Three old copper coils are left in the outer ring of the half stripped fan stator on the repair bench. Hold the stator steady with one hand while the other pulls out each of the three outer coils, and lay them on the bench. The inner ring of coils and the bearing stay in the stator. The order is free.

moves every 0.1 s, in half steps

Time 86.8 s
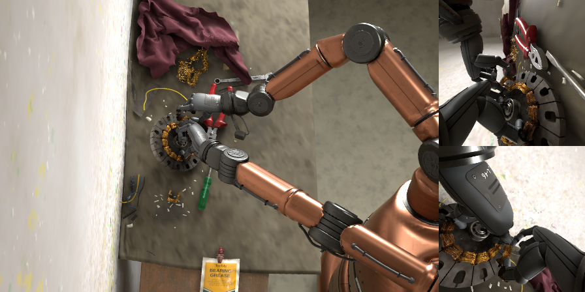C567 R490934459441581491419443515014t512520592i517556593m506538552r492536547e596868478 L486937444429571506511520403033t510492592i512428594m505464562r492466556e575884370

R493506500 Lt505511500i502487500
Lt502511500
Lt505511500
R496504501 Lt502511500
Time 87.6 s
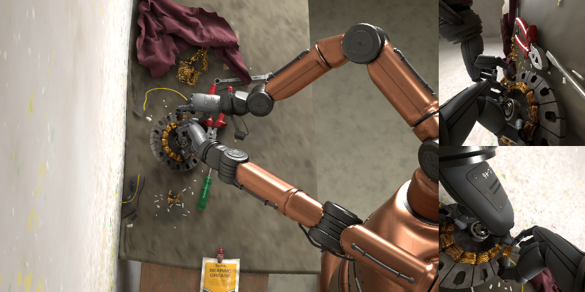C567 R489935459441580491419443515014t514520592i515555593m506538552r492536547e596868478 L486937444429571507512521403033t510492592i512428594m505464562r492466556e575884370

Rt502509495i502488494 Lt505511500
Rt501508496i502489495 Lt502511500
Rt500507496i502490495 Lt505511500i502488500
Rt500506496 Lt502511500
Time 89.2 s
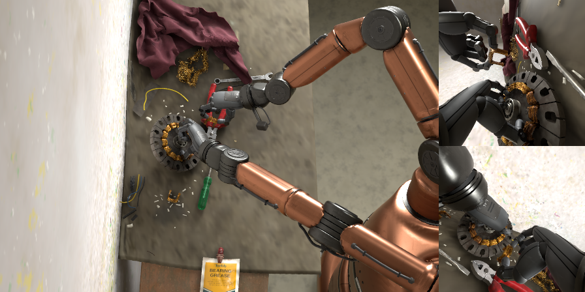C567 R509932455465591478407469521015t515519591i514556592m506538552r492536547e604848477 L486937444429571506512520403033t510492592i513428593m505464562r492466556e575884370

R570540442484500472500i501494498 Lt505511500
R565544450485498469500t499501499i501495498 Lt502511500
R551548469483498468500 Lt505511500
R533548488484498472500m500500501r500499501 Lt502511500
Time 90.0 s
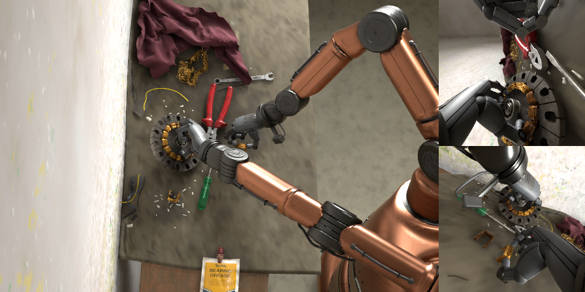C567 R527947445492593463402500522016t514518591i515555592m506538555r492535549e602847476 L487937444430571506512520403036t510493592i513426594m505464562r492466556e574881369

R503522519 L516480502t506510500i502491501
R503516515i500497499 L524464503t502507499i501493500
R503506512t500500499i500499499m500501500 L528446491t504501500i499502500
R502496503t500499500i500501499m500501499 L528438481t501493500i498508499
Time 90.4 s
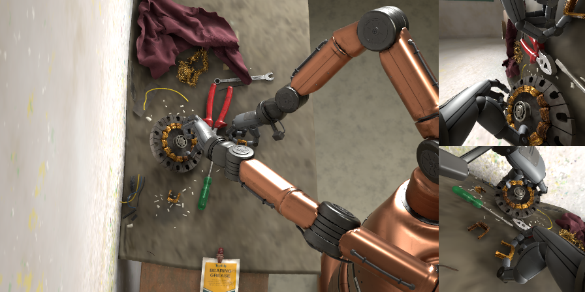C567 R527951449492593463402501522015t514518591i515555592m506537556r492535550e603851478 L491930444430571506511520403047t512501593i514419595m505464562r492466556e571869364

R504474502t500496500i500503499 L527434468t501492500i498509499
R508452504t500494501i500505500 L523436456e491424439
R516432509t499491501i498513500m500499503r500499502 L515444447e491440436
R519422511t499495500m500500505r500499504 L506464448
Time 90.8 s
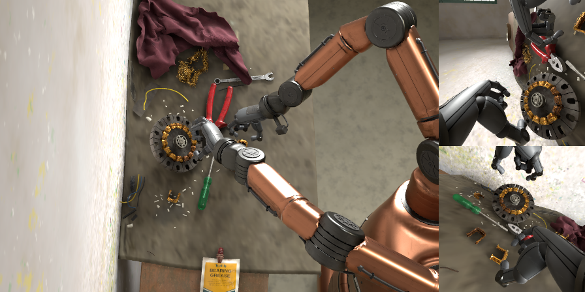C567 R529942450492593463402500522024t513512591i514561592m506537555r492535550e607843476 L496917435430571506511520403035t513494593i512428594m505464562r492466556e569853351

R518420509m500499506r500499504 L502480470
R517432508r500500504
R509462503
Rm499500501
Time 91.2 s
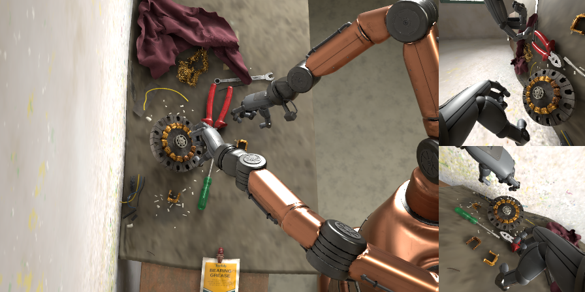C567 R532929452492593463402500522030t513510591i513569591m506536561r492534555e614832473 L496914431430571506511520403035t513493593i512428594m505464562r492466556e569850347

hold
R500500500m500500501
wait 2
R503498501 L502498499
R504494499 L503496498
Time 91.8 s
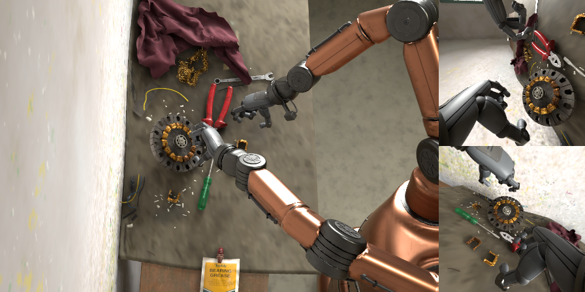C567 R532928452492593463402501522030t513510591i513569591m505536562r492534555e615832473 L496914431430571506511520403035t513493593i512428594m505464562r492466556e569850348

R504494499 L503496498
hold
hold
hold
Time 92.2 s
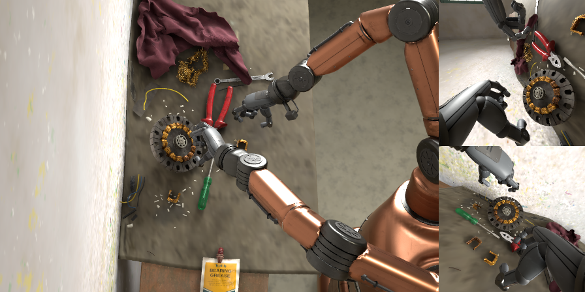C567 R533928452492593463402501522030t513510591i513569591m505536562r492534555e615832473 L496914431430571506511520403035t513493593i512428594m505464562r492466556e569849347

hold
hold
hold
hold
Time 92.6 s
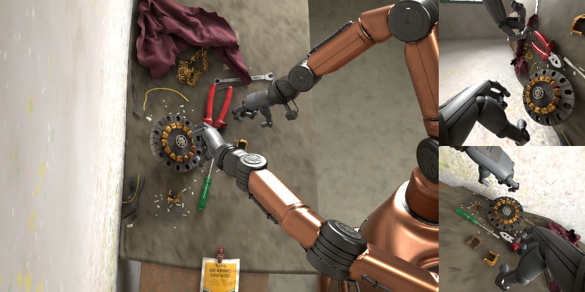C567 R533928452492593463402501522030t513510591i513569591m505536562r492534555e615832473 L496914431430571506511520403035t513493593i512428594m505464562r492466556e569849347

hold
hold
hold
hold
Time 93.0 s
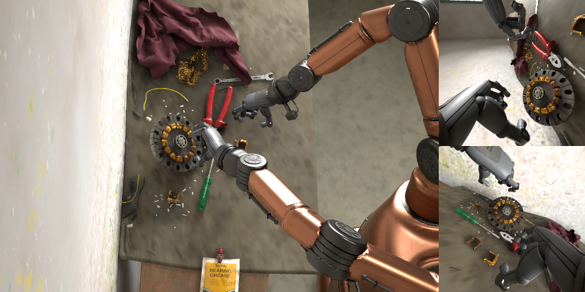C567 R533928452492593463402501522030t513510591i513569591m505536562r492534555e615832473 L496914431430571506511520403035t513493593i512428594m505464562r492466556e569849347

done
